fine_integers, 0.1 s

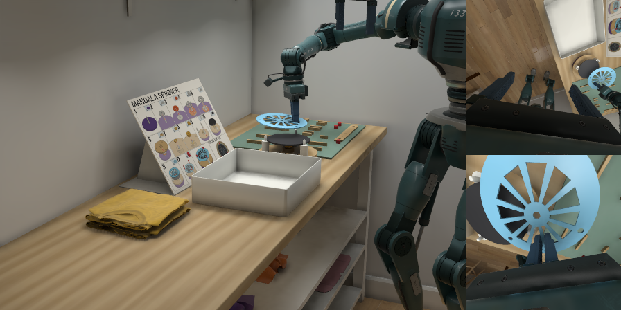R 396 -351 129, -2 11 -99, -38 -92 -9, 7. L 507 51 477, 0 0 -100, 0 -100 0, 110. Base. Camera 1766 1499 668, -50 -82 -28, -86 52 0
39608,-35108,12918,-29839,5852,655,701,50693,5089,47722,31410,-2,11,11000,0,0,0

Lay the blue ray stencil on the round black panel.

40268,-33469,12865,-29777,5710,824,0,50681,5087,47728,31412,-3,14,11000,-8,4,4
